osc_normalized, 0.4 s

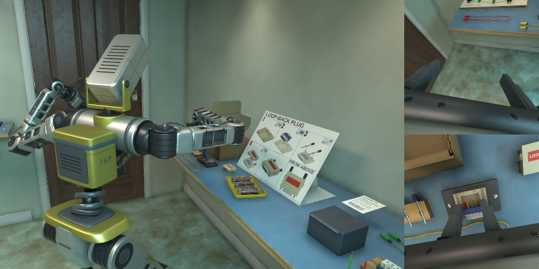R 523 -136 42, 15 -10 -98, -58 -81 0, 31. L 323 414 244, 80 -10 -59, -39 -83 -39, 110. Camera -662 -728 536, 85 44 -28, 47 -88 3

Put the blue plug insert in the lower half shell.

[-0.001, 0.001, -0.023, 0.000, 0.000, 0.000, 0.55, 0.000, 0.000, 0.000, 0.000, 0.000, 0.000, -1.00]
